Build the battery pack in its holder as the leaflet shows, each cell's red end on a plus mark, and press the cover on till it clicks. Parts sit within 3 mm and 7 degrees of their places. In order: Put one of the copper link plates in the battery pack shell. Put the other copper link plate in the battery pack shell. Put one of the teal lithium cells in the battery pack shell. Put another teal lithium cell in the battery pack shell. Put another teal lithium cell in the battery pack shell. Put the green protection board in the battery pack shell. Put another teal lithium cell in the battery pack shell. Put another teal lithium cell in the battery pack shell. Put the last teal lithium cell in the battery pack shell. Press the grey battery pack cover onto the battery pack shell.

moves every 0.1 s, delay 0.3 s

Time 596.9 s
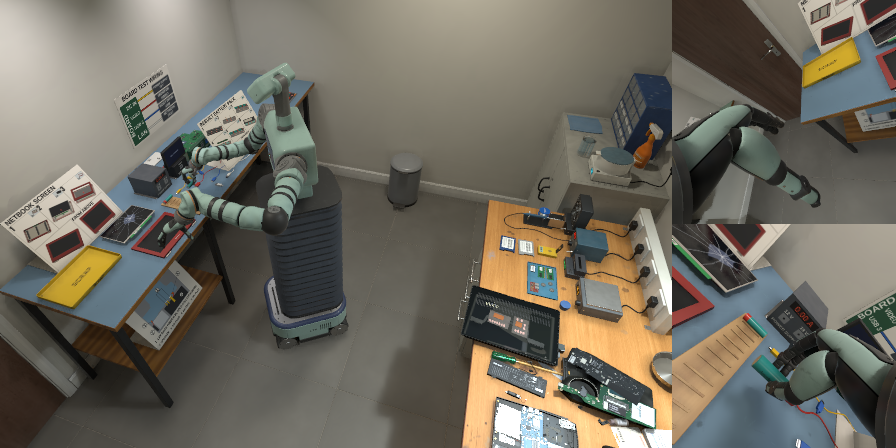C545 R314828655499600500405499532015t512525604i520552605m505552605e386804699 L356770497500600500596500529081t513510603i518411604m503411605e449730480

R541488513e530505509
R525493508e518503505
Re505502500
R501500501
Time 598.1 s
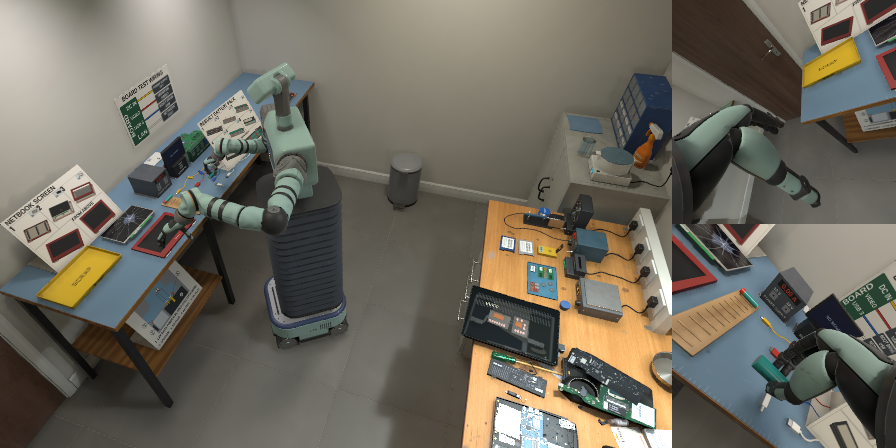C545 R339822663500600500406500533015t512525604i520552605m505552605e406808708 L356770497500600500596500529081t513510603i518411604m503411605e449730480

B499498500
B496494500
B493490500
B490485500
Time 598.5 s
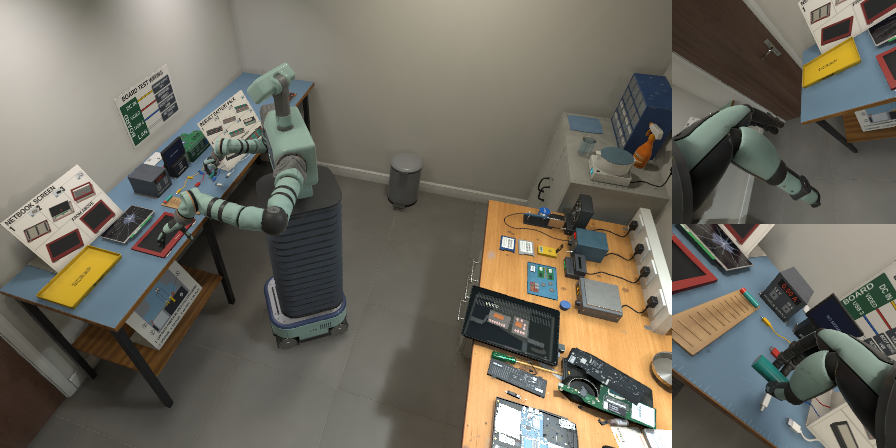C545 R339822663500600500406500533015t512525604i520552606m505552605e406808708 L356770497500600500596500529081t513510603i518411604m503411605e449730480

B486481500
B483477500
B481473500
B479469500
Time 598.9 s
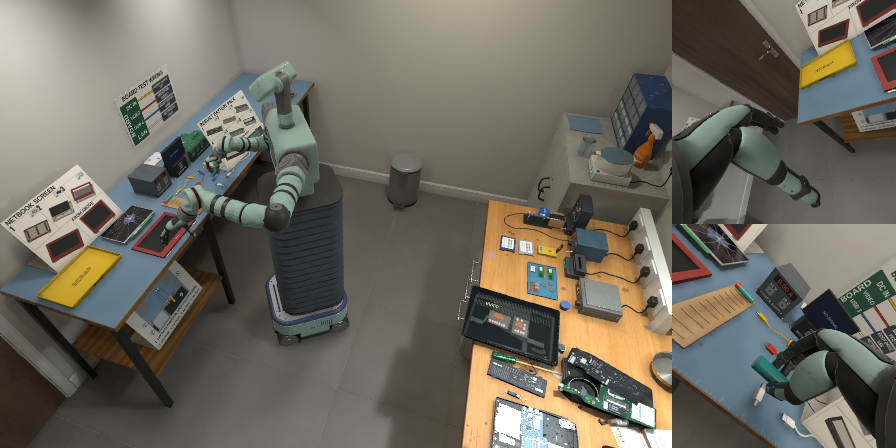C545 R341822669500600500406500533014t512524604i520551605m506551604e408808713 L358770502500600500596500529081t513510603i518411604m503411605e450730485

B476466501
B474462501
B472459500
B469456500
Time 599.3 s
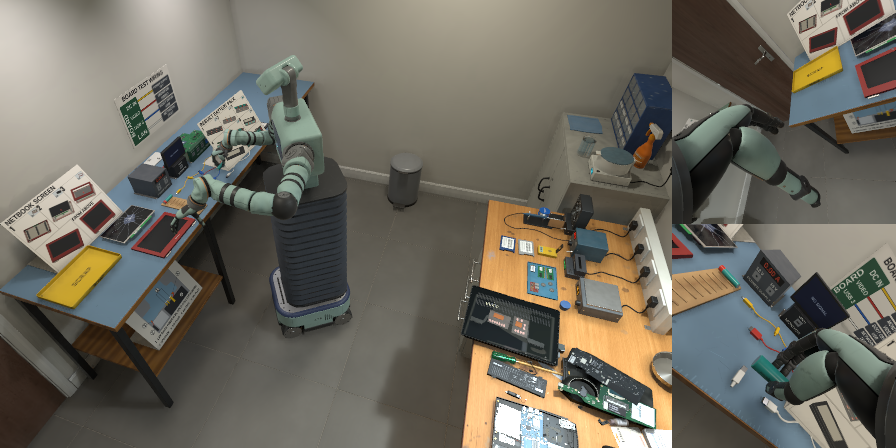C545 R346822684500600500406500533014t512524604i520551605m506551604e412808726 L362770517500600500596500529081t513510603i518411604m503411605e455730499

B467453500
Rt502507499 B465450500
B464448500
B462446500
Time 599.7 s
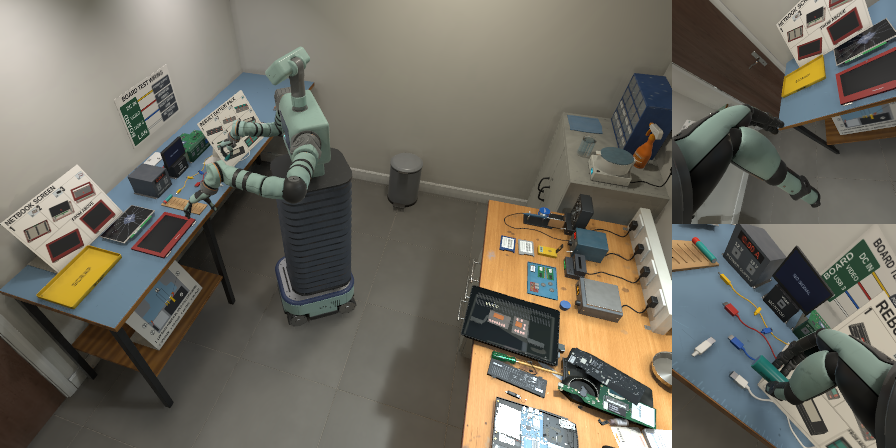C545 R352822705500600500405500533014t512524604i520551605m506551604e419808747 L369770538500600500596500529081t513510603i518411604m503411605e462730519

B461444501
B460443501
B459442500
B458440500
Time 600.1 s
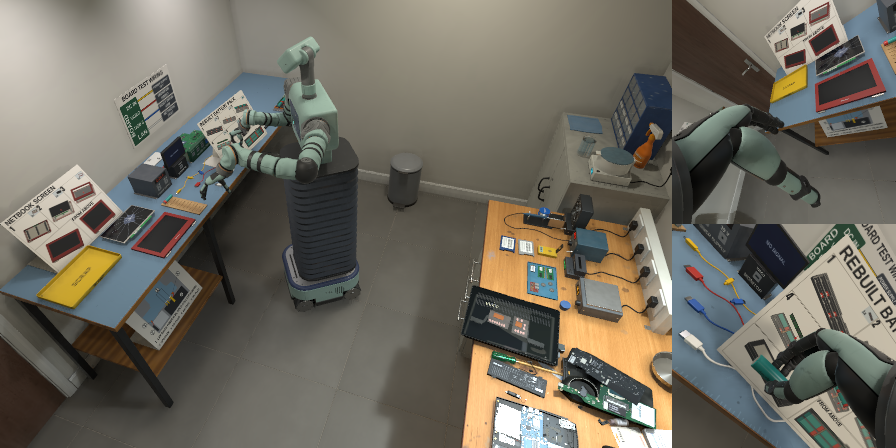C545 R361822732500600500405500533015t513524605i520551606m506551604e427808773 L378770565500600500596500529081t513510603i518411604m503411605e470730546

B458439500
B458440501
B458440501
B458440500
